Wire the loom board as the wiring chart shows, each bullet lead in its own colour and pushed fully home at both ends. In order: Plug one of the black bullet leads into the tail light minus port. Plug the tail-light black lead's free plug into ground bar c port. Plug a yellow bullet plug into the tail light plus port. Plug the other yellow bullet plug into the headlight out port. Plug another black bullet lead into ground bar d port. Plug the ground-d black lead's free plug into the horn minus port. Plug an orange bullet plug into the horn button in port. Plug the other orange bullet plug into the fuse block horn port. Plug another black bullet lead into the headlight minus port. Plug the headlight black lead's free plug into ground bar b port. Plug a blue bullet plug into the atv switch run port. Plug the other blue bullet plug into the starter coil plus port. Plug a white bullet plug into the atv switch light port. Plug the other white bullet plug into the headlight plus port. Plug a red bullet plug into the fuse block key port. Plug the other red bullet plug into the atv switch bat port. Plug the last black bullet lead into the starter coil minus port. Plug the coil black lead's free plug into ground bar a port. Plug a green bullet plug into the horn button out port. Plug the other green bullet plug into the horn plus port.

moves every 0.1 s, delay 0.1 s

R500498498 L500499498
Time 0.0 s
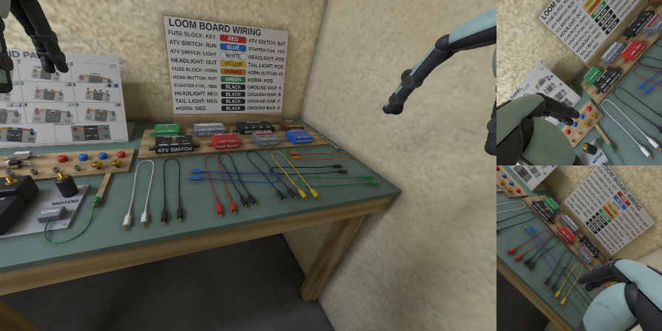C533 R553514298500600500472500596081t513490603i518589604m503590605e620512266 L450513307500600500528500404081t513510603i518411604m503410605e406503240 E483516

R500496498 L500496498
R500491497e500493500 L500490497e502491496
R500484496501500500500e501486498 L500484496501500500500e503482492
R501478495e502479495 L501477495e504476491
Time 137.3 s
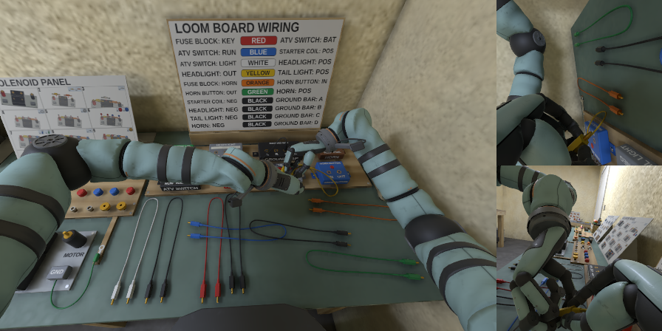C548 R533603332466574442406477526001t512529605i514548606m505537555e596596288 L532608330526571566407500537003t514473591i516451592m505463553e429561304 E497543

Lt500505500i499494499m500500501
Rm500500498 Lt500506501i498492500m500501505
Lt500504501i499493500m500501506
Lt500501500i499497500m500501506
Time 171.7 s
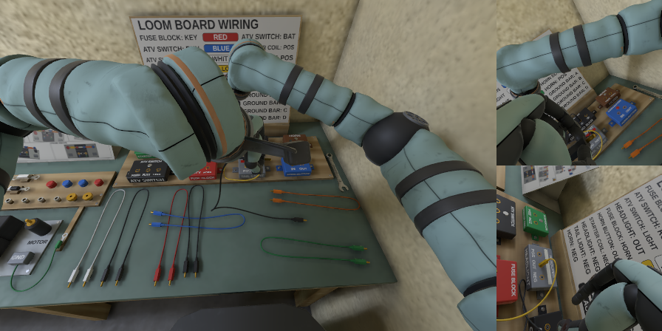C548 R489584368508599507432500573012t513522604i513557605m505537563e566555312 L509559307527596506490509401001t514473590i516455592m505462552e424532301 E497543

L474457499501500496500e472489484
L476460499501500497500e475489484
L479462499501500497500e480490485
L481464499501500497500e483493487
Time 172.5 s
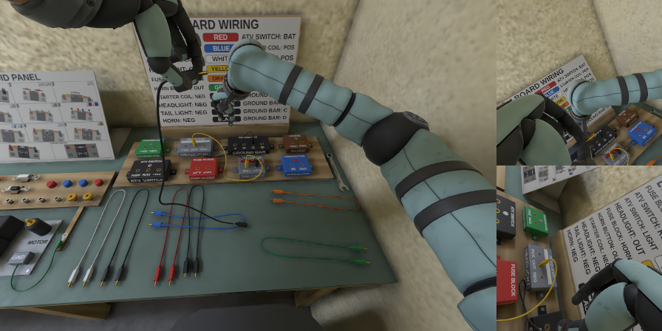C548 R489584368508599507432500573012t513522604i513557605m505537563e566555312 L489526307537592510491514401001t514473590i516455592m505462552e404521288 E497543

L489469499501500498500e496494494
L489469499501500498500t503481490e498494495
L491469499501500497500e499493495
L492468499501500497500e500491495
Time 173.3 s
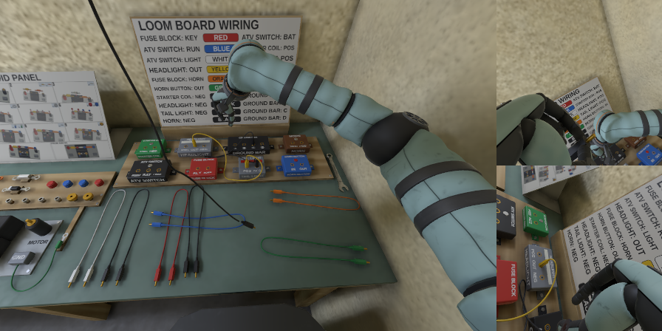C548 R489584368508599507432500573012t513522604i513557605m505537563e566555312 L480498307545588513492519402001t514473590i516455592m505462552e402513281 E497543

L500475499501499498500
L501486498
L501495498
L500498499501500500500
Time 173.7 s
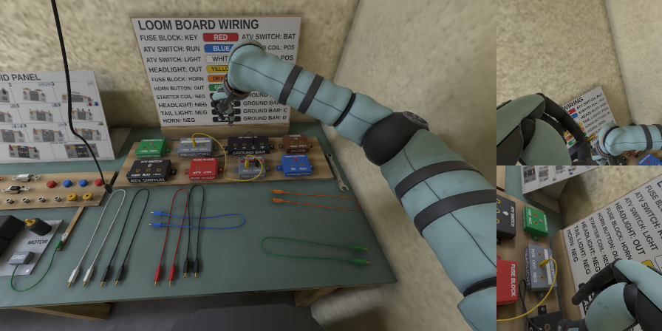C548 R489584368508599507432500573012t513522604i513557605m505537563e566555312 L480489307548587514493519402001t514473590i516455592m505462552e405508280 E497543

hold
hold
hold
L502499498
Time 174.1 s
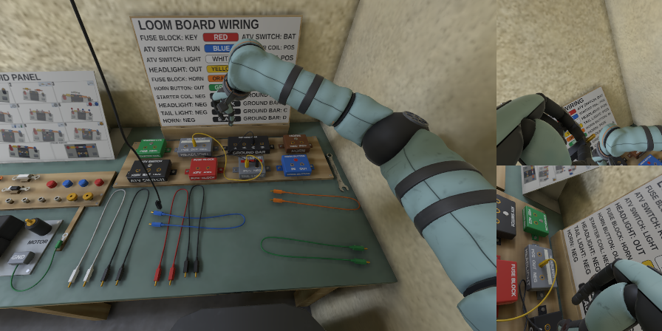C548 R490584368508599507432500573012t513522604i513557605m505537563e566555312 L479489307548587514493520402001t514473590i516455592m505462552e405508280 E497543

hold
hold
hold
Li505519484
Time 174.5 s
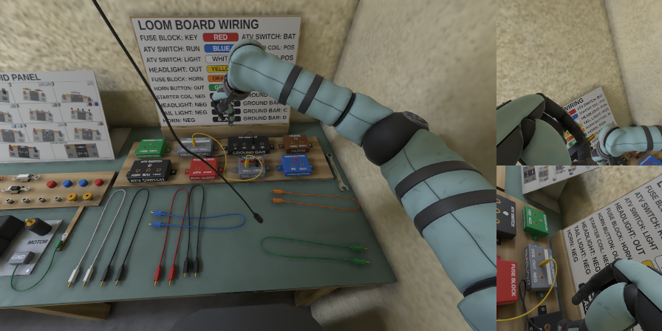C548 R489584368508599507432500573012t513522604i513557605m505537563e566555312 L480489307548587514494520402001t514473590i516455592m505462552e405508280 E497543

hold
hold
hold
hold
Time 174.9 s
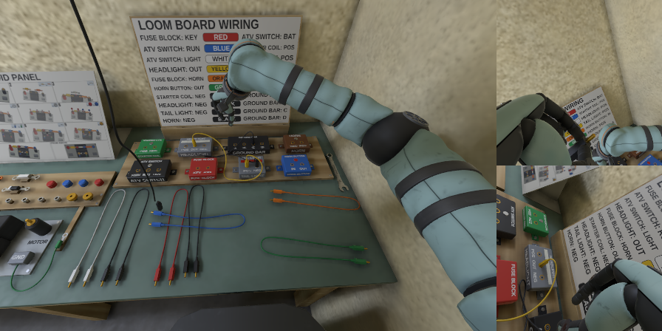C548 R489584368508599507432500573012t513522604i513557605m505537563e566555312 L480489307548587514493520402001t514473590i516455592m505462552e405508280 E497543

hold
hold
hold
hold
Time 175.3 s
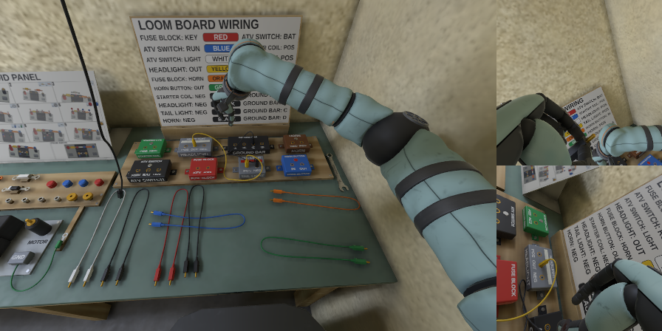C548 R489584368508599507432500573012t513522604i513557605m505537563e566555312 L480489307548587514493520402001t514473590i516455592m505462552e405508280 E497543

hold
hold
hold
hold
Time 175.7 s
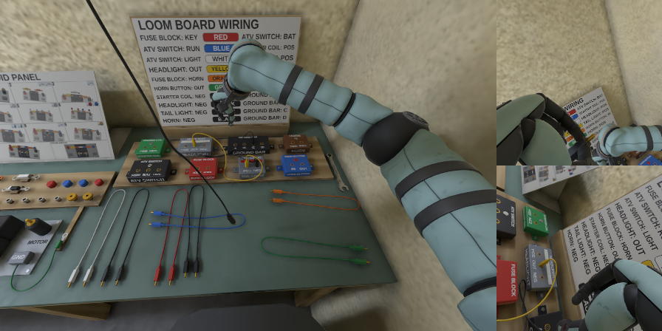C548 R489584368508599507432500573012t513522604i513557605m505537563e566555312 L480489307548587514494520402001t514473590i516455592m505462552e405508280 E497543

hold
hold
hold
hold
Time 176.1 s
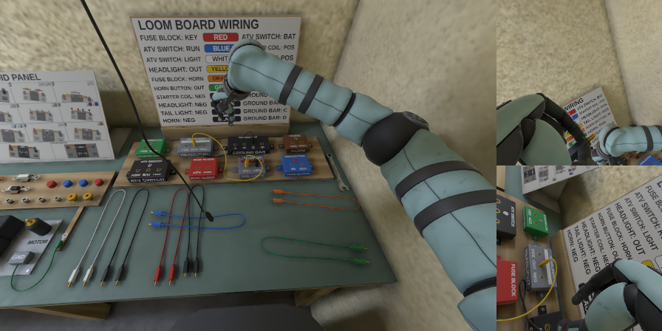C548 R489584368508599507432500573012t513522604i513557605m505537563e566555312 L480489307548587514493520402001t514473590i516455592m505462552e405508280 E497543

hold
hold
hold
hold
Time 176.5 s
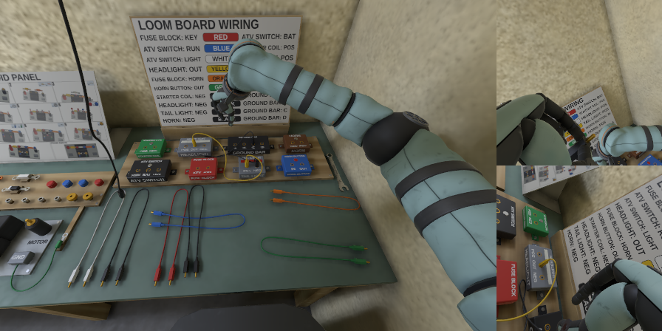C548 R489584368508599507432500573012t513522604i513557605m505537563e566555312 L480489307548587514493520402001t514473590i516455592m505462552e405508280 E497543

hold
B500501501
B501510511
B502526526
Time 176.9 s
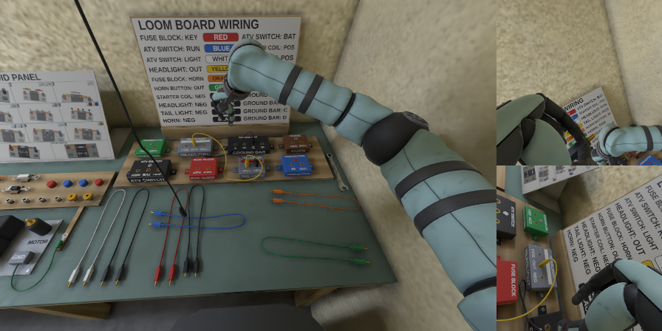C548 R489584368508599507432500573012t513522604i513557605m505537563e566555312 L480489307548587514493520402001t514473590i516455592m505462552e405508280 E497543

B503540540
Lt502481491i505520483 B504548548
B504550550
B503544544
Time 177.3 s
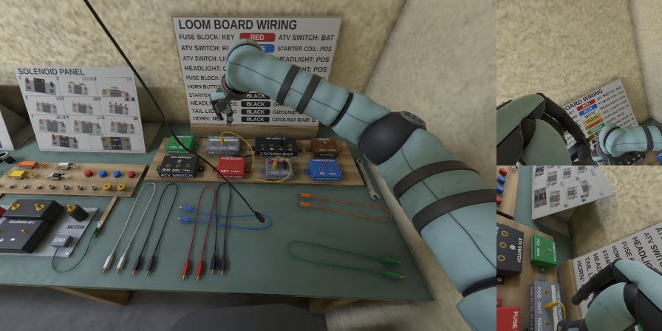C548 R488584368507599507431500573012t513522604i513557605m505537563e562555312 L478489307548587514494520402002t514473590i516455592m505462552e402509279 E497543

B502530531
B501513514
hold
hold
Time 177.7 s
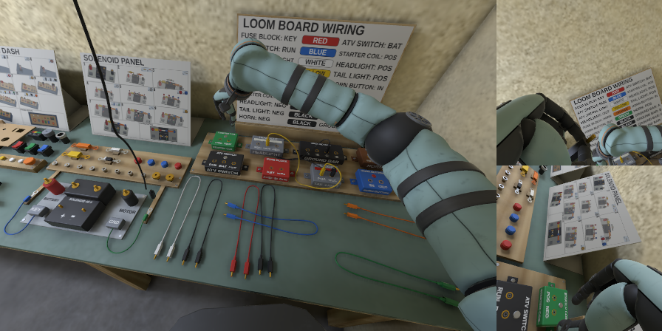C548 R492584367509599508432501573012t513522604i513557605m505537563e572555312 L481489307549586515494520402002t514473591i516455592m505462552e411507281 E497543

hold
hold
hold
hold
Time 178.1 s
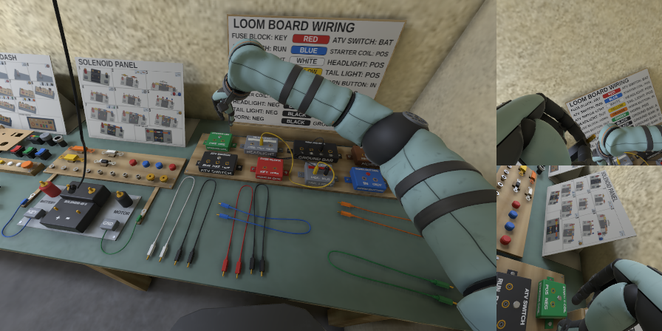C548 R489584368507599507432500573012t513522604i513557605m505537563e564555312 L479489307547587514493520402002t514473591i516455592m505462552e403508280 E497543

hold
hold
hold
hold
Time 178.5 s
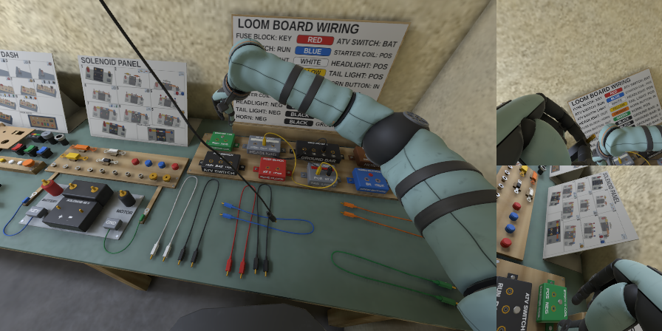C548 R490584368508599508432500573012t513522604i513557605m505537563e566555312 L480489307548587514493520402002t514473591i516455592m505462552e405508280 E497543

hold
hold
hold
hold
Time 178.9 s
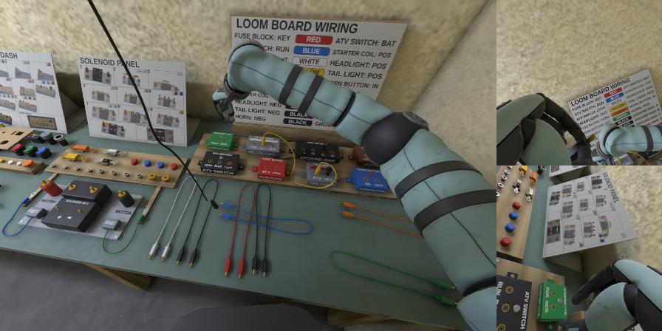C548 R489584368508599507432500573012t513522604i513557605m505537563e566555312 L479489307548587514494520402002t514473591i516455592m505462552e405508280 E497543

hold
hold
hold
hold
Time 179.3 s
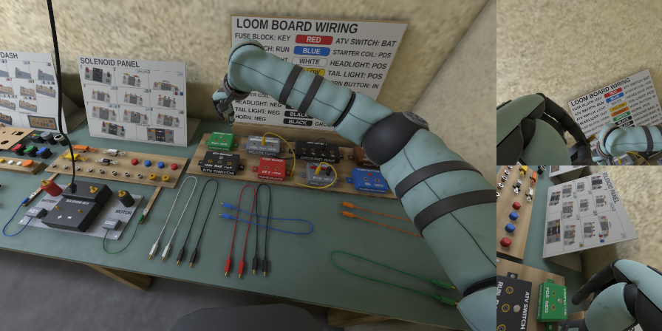C548 R489584368508599507432500573012t513522604i513557605m505537563e566555312 L479489307548587514493520402002t514473591i516455592m505462552e405508280 E497543

hold
hold
hold
hold
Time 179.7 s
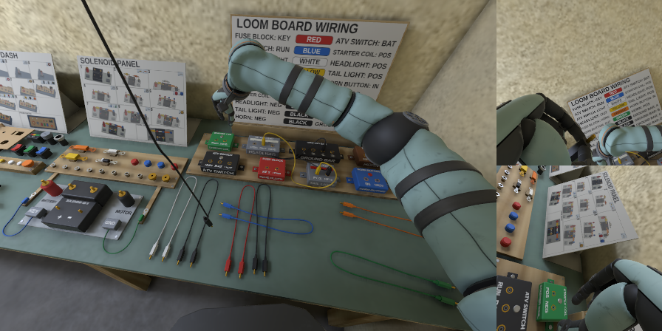C548 R490584368508599507432500573012t513522604i513557605m505537563e566555312 L480489307548587514494520402002t514473591i516455592m505462552e405508280 E497543

hold
hold
hold
hold
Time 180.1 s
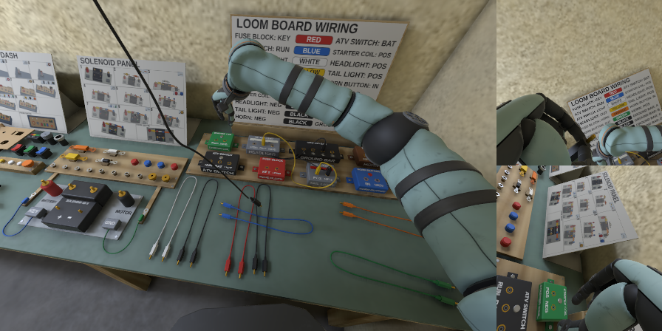C548 R489584368508599507432500573012t513522604i513557605m505537563e566555312 L480489307548587514493520402002t514473591i516455592m505462552e405508280 E497543

hold
hold
hold
hold
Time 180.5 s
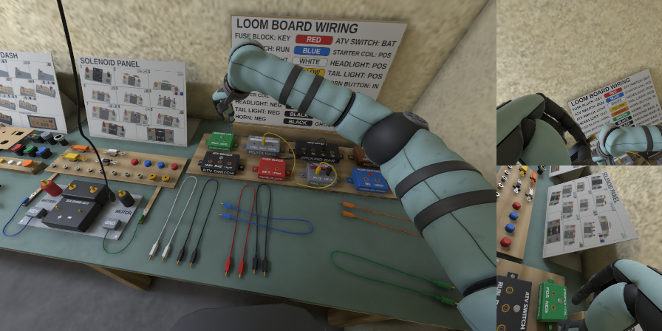C548 R489584368508599507432500573012t513522604i513557605m505537563e566555312 L480489307548587514493520402002t514473591i516455592m505462552e405508280 E497543

hold
hold
hold
hold
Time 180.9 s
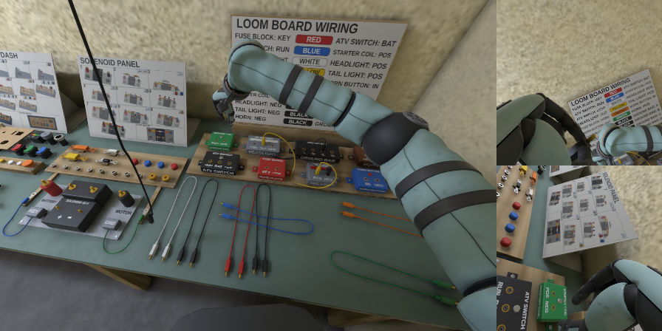C548 R489584368508599507432500573012t513522604i513557605m505537563e566555312 L480489307548587514493520402002t514473591i516455592m505462552e405508280 E497543

hold
hold
hold
hold
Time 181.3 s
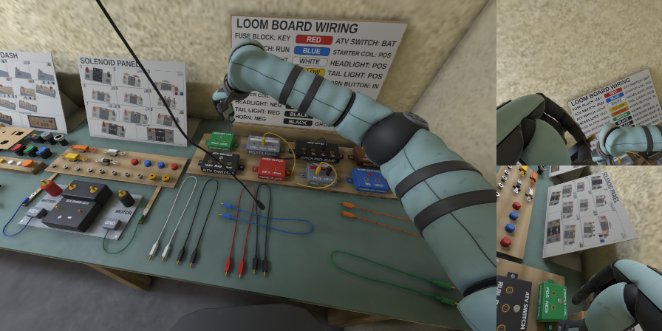C548 R489584368508599507432500573012t513522604i513557605m505537563e566555312 L480489307548587514494520402002t514473591i516455592m505462552e405508280 E497543

hold
hold
hold
hold
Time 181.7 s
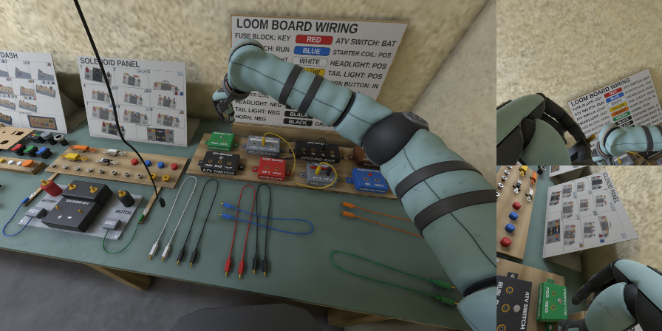C548 R489584368508599507432500573012t513522604i513557605m505537563e566555312 L480489307548587514493520402002t514473591i516455592m505462552e405508280 E497543

hold
hold
hold
hold
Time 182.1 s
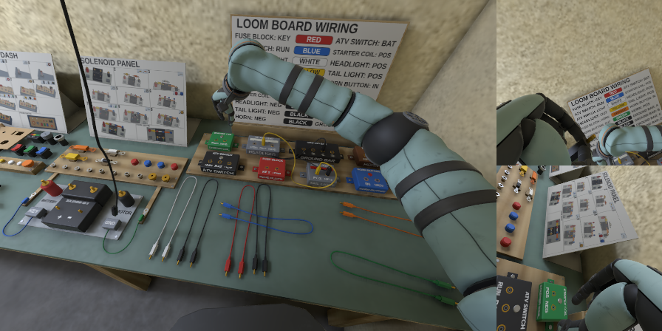C548 R489584368508599507432500573012t513522604i513557605m505537563e566555312 L480489307548587514493520402002t514473591i516455592m505462552e405508280 E497543

hold
hold
hold
hold
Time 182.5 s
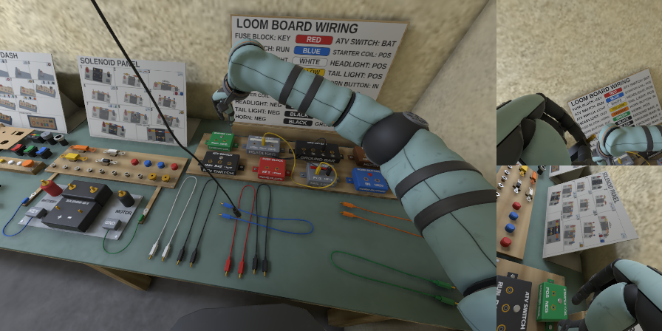C548 R489584368508599507432500573012t513522604i513557605m505537563e566555312 L480489307548587514494520402002t514473591i516455592m505462552e405508280 E497543

hold
hold
hold
hold
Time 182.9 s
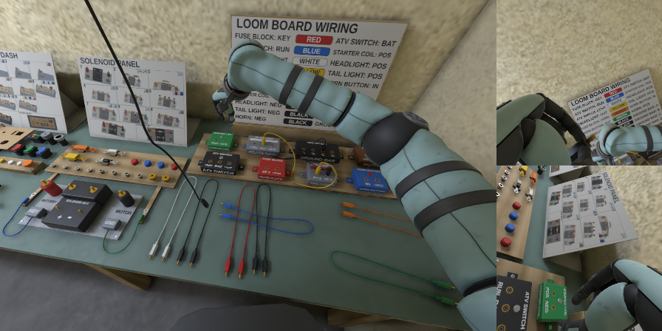C548 R489584368508599507432500573012t513522604i513557605m505537563e566555312 L480489307548587514493520402002t514473591i516455592m505462552e405508280 E497543

hold
hold
hold
hold
